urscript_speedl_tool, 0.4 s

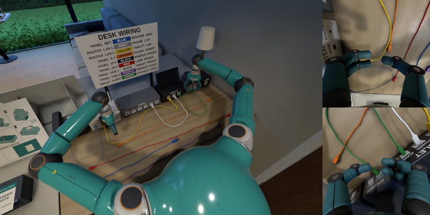R 208 667 810, -3 100 -1, -97 -3 23, 22, tips 0 -20 130, 12 18 131, -12 19 131. L -273 663 465, 1 100 0, 52 0 -86, 20, tips 0 19 129, 12 -18 130, -12 -18 131. Base. Camera 754, -1 72 69, 100 1 0

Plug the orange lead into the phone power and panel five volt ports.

speedl(in_tool([0.000, 0.000, 0.000, 0.00, 0.00, 0.00]), a=5) # right
rq_move(211) # right
set_thumb([0.000, 0.000, 0.000]) # right
set_index([0.000, 0.000, 0.000]) # right
set_middle([0.000, 0.000, 0.000]) # right
speedl(in_tool([0.000, 0.000, 0.000, 0.00, 0.00, 0.00]), a=5) # left
rq_move(213) # left
set_thumb([0.000, 0.000, 0.000]) # left
set_index([0.000, 0.000, 0.000]) # left
set_middle([0.000, 0.000, 0.000]) # left
set_base([-0.047, 0.000, 0.000])
